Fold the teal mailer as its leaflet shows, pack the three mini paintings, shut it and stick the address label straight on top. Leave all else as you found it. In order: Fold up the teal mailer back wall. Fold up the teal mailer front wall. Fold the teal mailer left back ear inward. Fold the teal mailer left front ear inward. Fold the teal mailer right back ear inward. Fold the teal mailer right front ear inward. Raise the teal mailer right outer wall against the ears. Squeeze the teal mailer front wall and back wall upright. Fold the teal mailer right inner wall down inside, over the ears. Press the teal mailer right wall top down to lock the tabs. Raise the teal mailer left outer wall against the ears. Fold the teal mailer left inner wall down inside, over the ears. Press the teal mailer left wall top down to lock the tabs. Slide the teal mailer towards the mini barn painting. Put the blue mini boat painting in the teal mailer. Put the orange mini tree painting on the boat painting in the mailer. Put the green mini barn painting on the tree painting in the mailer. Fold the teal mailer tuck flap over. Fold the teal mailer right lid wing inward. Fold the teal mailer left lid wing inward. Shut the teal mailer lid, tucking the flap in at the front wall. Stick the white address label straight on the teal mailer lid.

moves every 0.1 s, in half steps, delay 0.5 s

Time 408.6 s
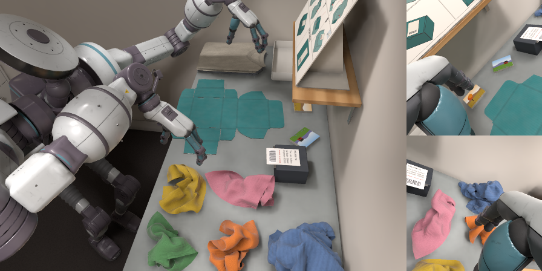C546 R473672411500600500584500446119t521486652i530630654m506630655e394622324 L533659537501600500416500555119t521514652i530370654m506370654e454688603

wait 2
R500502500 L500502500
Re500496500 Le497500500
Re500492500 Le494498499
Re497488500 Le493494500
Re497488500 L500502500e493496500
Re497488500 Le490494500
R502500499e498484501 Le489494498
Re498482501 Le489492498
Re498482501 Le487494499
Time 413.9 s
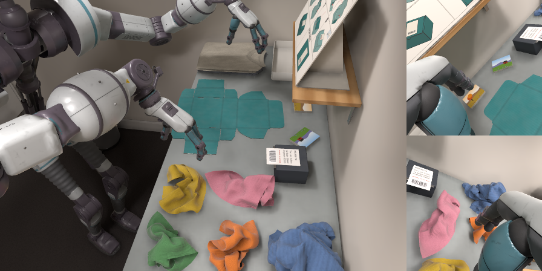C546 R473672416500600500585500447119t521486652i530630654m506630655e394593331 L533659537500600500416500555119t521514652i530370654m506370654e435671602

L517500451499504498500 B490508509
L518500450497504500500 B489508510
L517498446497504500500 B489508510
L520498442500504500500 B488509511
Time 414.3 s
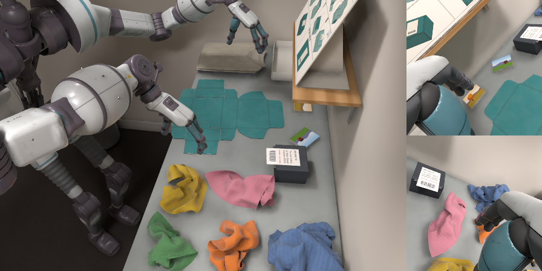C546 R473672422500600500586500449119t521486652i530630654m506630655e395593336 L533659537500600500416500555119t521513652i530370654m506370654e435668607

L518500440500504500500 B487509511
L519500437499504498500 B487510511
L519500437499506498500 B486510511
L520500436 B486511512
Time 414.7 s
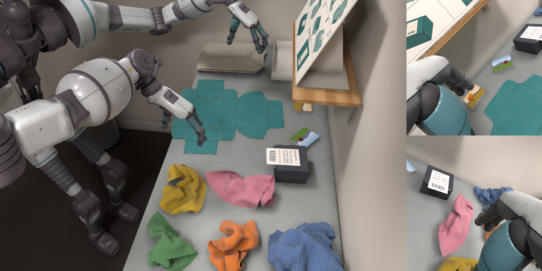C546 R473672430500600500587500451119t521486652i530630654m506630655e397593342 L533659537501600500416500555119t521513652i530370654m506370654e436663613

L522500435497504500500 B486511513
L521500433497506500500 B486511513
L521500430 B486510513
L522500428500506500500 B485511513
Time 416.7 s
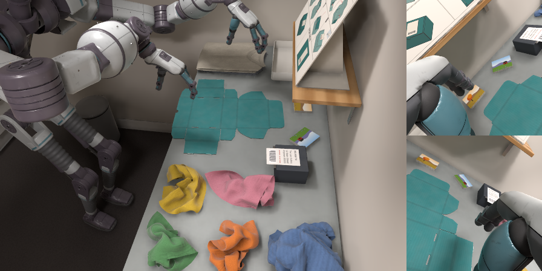C546 R463672487500600500594500467119t521486652i530630654m506630655e404593387 L533659537500600500416500555119t521514652i530370654m506370654e441665618

L518500440500504500500 B488509511
L519502444499504498500 B488509511
L516498447500504497500 B489508510
L515500449500504500500 B489508509
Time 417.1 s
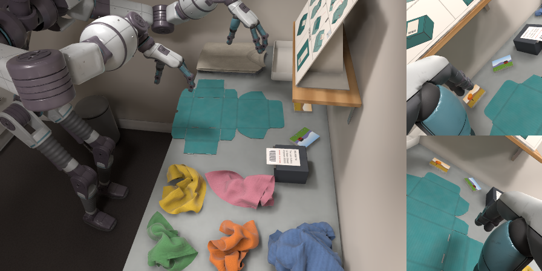C546 R461672498500600500596500471119t521486652i530630654m506630655e405593395 L533659537500600500416500554119t521513652i530370654m506370654e440664617

L514498451500504500500 B490507509
L516500454499504498500 B490507508
L514502458 B491507508
L514500461500502500500 B492507507
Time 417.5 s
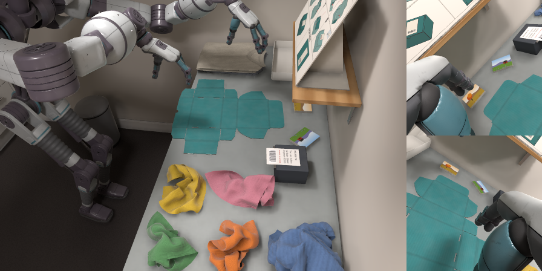C546 R458672507500600500596500473119t521486652i530630654m506630655e405593403 L533659537500600500416500554119t521513652i530370654m506370654e439663616

L511498465500502500500 B493506507
L511500467500504500500 B493505506
L509502471 B494504506
L507500473 B494504505
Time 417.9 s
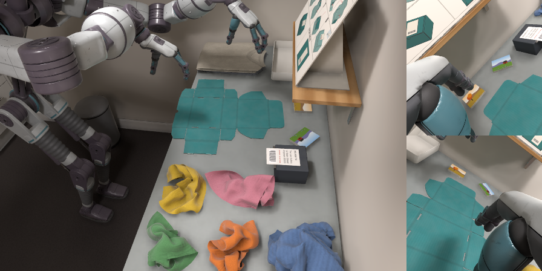C546 R455672515500600500597500476119t521486652i530630654m506630655e405593410 L533659537500600500416500554119t521514652i530370654m506370654e437662616

L506500478 B495504504
L506500481 B496503503
L505500486500502500500 B497502503
L505500486 B498502502
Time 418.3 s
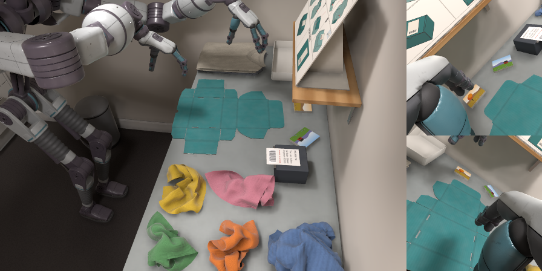C546 R453672521500600500597500478119t521486652i530630654m506630655e405593415 L533659537500600500416500554119t521514652i530370654m506370654e435661615

L503502490
B499501501
hold
L500500500
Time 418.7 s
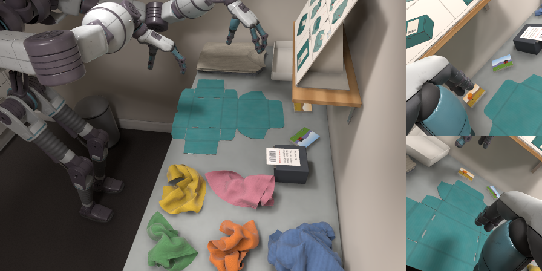C546 R451672524500600500598500479119t521486652i530630654m506630655e405593418 L532659537500600500416500554119t521514652i530370654m506370654e434660615

hold
hold
hold
hold
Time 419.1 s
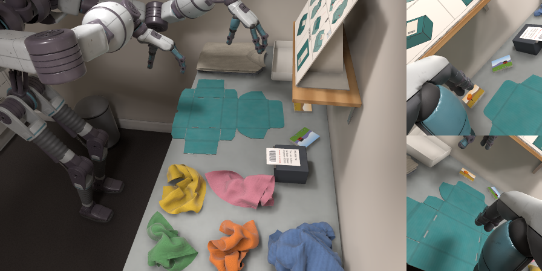C546 R451672526500600500598500479119t521486652i530630654m506630655e405593419 L533659537500600500416500554119t521514652i530370654m506370654e434659615

hold
Lt501500500i500499500
Lt525485503i501492497m500495500
Lt562449494i504473486m500483497
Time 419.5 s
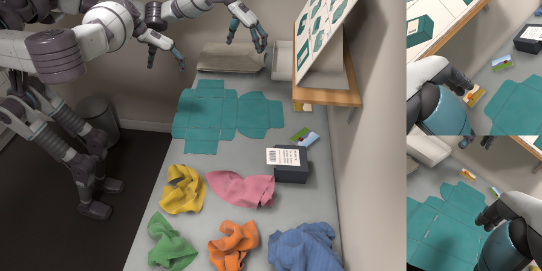C546 R451672526500600500598500479119t521486652i530630654m506630655e405593419 L532659538500600500416500554119t521514652i530370654m506370654e434659615

Lt573413472i506462476m500458485
Lt543393448i506464473m501457481
Lt496406446i504479482m501464478
Lt475442465m500481485
Lt477475485i501496496m500489490
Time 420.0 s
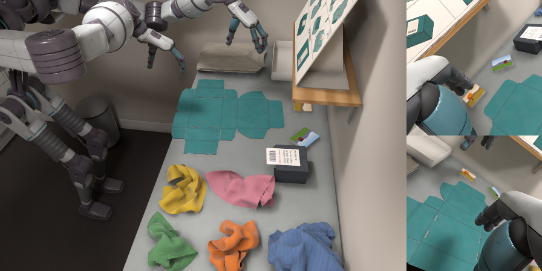C546 R451672526500600500598500479119t521486652i530630654m506630655e405593419 L532659538500600500416500554119t536506654i530366652m506367655e434659615

Lt486491497i501496495
Rt501500500i500501500
Rt525515503i501509497m500505500 Li500497495
Rt562551494i503527486m500517496 Lt501500500
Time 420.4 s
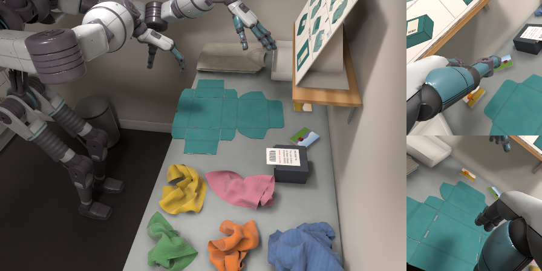C546 R451672526500600500598500479119t521486652i530630654m506630655e405593419 L533659537500600500416500554045t593388599i537327625m506318633e434659615

Rt573587472i506538476m500535490 Lt501500499i500497496
Rt543607448i506536472m501545480
Rt496594446m501534482 Lt500500499i500497496
Rt475557465i502511489m501519486 Lt498499500
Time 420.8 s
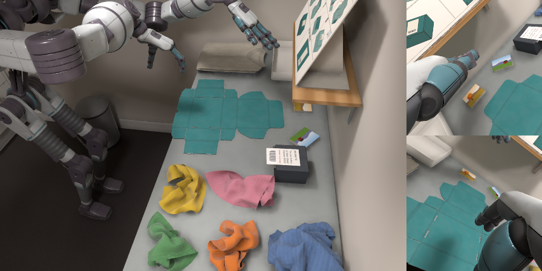C546 R451672526500600500598500479119t522487652i530630654m506630655e405593419 L533659538500600500416500554035t574373592i538325622m506310626e434659615

Rt477525486i501506493m500511489
Rt487509496
R500502497500498500500t494504498i501501498 L497502500
R506508488500494500500t496502499i501505494m500502498 L489512498500498497500t500501500
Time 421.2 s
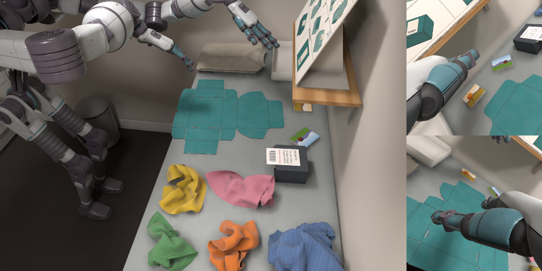C546 R451672526500600500598500479064t602586617i536667631m506673640e405593419 L533659538500600500416500554035t574373591i537324622m506310626e434659615

R515518472497488500500t499501499 L476526498499496496500
R527534451497476500500t499500500 L457546494501494494500t499500500
R535546433496468498500e453520435 L443560492501490492500
R540554419496462498500i500504495 L430572489502488489500
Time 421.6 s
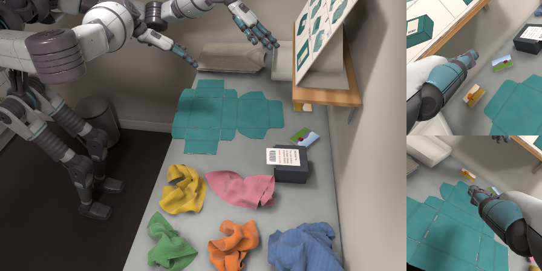C546 R451672526500600500598500479033t575627592i537672626m506688627e405593419 L532659538500600500416500554034t574372591i537325622m506310626e434659615

R544554417496460498500 L427574488502488489500
R545556416496458498500e441526432 L426576489502490489500
R547558415496460498500i500500499e445520441 L427578491502488489500
R547558415496460498500e449516450 L427580491500488490500
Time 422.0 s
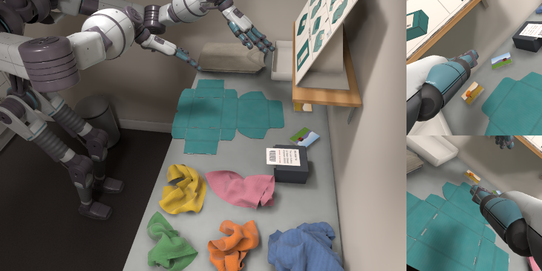C546 R455677520500600499600500491034t573628592i537674624m506690625e402595414 L527666537503600500414503551035t573372591i537325622m506310626e431664618

R545556416496460498500e456512460 L426576489500488490500
R544556414498458497500i500501499e466506470 L426578489502488489500
R544560414496458498500i501505493e475500479 L424582491503488490500
R547558415496460498500e489492491 L427578488502488489500
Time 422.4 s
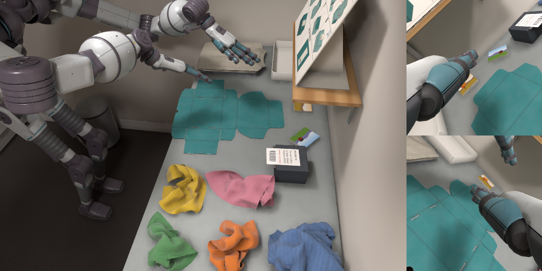C546 R463688503502600495598499519034t572628592i537675623m506690625e391600401 L513680535512599502411510544034t572372591i537325622m506310626e420678625

R545552418496462498500e501476504 L430570489502490489500
R536556427497466500500e516478516 L434574491501490492500
R536536437498470497500e515488514 L447556494501492492500
R534536444496472498500e499534496 L448556493503492493500
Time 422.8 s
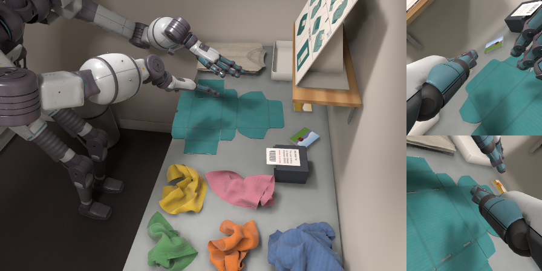C546 R472700487505600493589499546033t572628592i537672626m506690625e383602393 L498696533520598503408517536034t572372591i537325622m506310626e407690630

R530538442496472498500e481588477 L447558491504492492500
R529544437497470500500e479606478 L443560489501490492500
R526538444497474500500e487586489 L439566490501490492500
R522526459496480498500e496556498 L437566491503490490500
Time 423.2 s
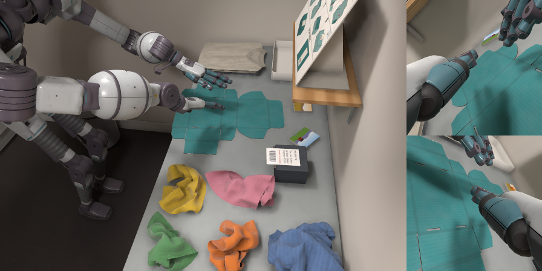C546 R481710471508599492574500567034t572628592i537674624m506690626e383598393 L485709531527596505408524529034t572372591i537325622m506310626e395700632

R514516478498488497500e497530500 L444560494501492492500
R506508491499494498500 L458544496500494493500
L478524496501496494500
L490512497502498499500
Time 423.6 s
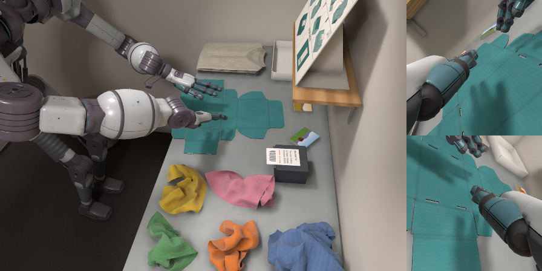C546 R487718459510599492559501580034t572628592i537674624m506690626e381611391 L474721529532595508407529524034t572372591i537325622m506310626e385707632

L499504498
hold
hold
hold
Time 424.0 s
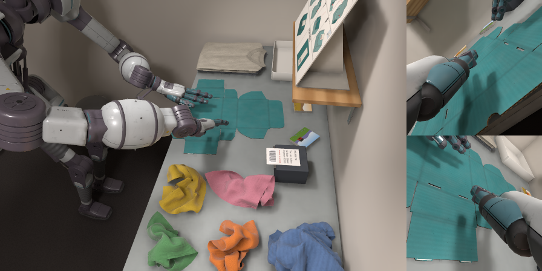C546 R490721455512599491553501585034t572628592i537674624m506690626e380619390 L465731528537592510408535519034t572372591i537325622m506310626e374713631

Le476516483
Le451532466
Le437540457
Le437538454
Le438534451
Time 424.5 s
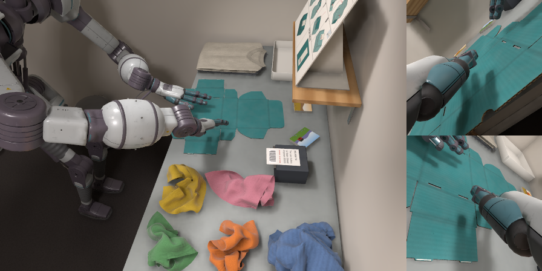C546 R490721455512599491553501585034t572628592i537674624m506690626e380619390 L464732528537592511408534519034t572372591i537325622m506310626e372714631

R500500500 Le457524464
hold
hold
hold
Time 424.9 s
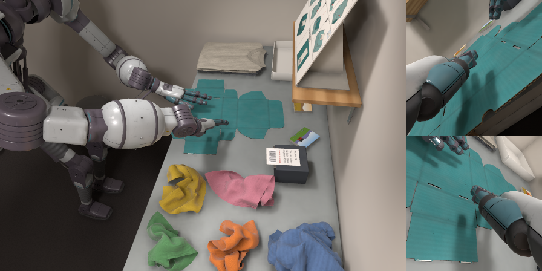C546 R490721455512599491553501585034t572628592i537674624m506690626e380619390 L464732528536593510408534519034t572372591i537325622m506310626e365718625

hold
Re492522496
Re485544493
Re480558492
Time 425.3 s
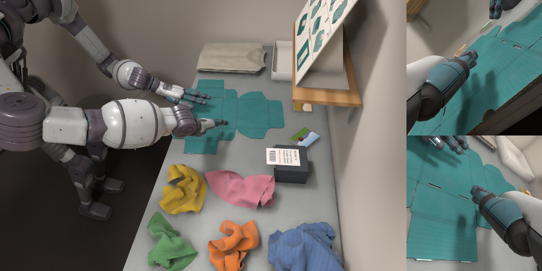C546 R489721455512599491553501585034t572628592i537674624m506690626e380619390 L464732528537592511408534519034t572372591i537325622m506310626e357723618

Re478558494
Re480558497
Re482560498
Re482560503
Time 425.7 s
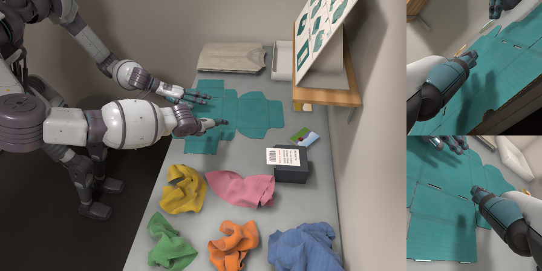C546 R490721456512599491553501585034t572628592i537674624m506690626e380620390 L464732528537592511408535519034t572372591i537325622m506310626e357723618

Re484560504
Re483558507
Re485562511
Re485562513 L500500500
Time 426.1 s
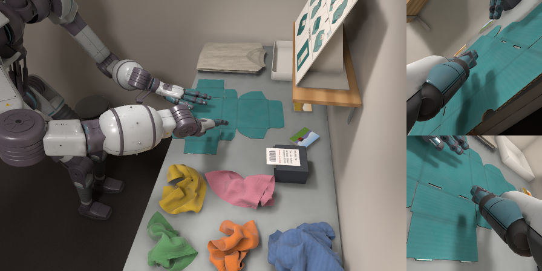C546 R490721455512599491553501585034t572628592i537674624m506690626e376632389 L464732528537592511408534519034t572372591i537325622m506310626e357723619

Re487562517
Re487562519
Re489562523
Re489562525
